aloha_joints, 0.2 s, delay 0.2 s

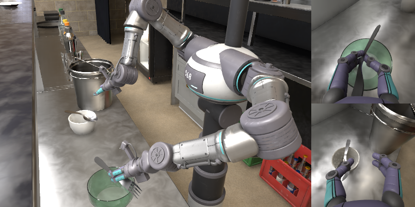R joints 135 0 16 115 -95 -62 -128, 368 -239 1019, 40 -71 -58, -80 -58 17, 32, tips 0 -22 96, 8 21 97, -8 21 97. L joints 99 54 52 105 45 6 -57, 420 143 955, 58 -57 -58, -77 -61 -17, 0, tips 0 4 95, 8 -3 96, -8 -3 96. Torso joints 379. Camera 522 643 1421, -35 -81 -46, -92 39 1
[1.734, 0.950, 0.900, 1.829, 0.787, 0.102, -0.998, 0.00, 0.000, 0.004, 0.095, 0.008, -0.003, 0.096, -0.008, -0.003, 0.096, 2.354, -0.005, 0.287, 2.010, -1.659, -1.082, -2.239, 0.38, 0.000, -0.022, 0.096, 0.008, 0.021, 0.097, -0.008, 0.021, 0.097, 0.379]

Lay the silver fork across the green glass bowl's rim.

[1.681, 0.948, 0.938, 1.810, 0.761, 0.102, -0.998, 0.00, 0.000, 0.000, 0.093, 0.008, 0.003, 0.093, -0.008, -0.001, 0.094, 2.353, -0.005, 0.287, 2.010, -1.659, -1.082, -2.239, 0.38, 0.000, -0.022, 0.095, 0.008, 0.021, 0.096, -0.008, 0.021, 0.097, 0.379]
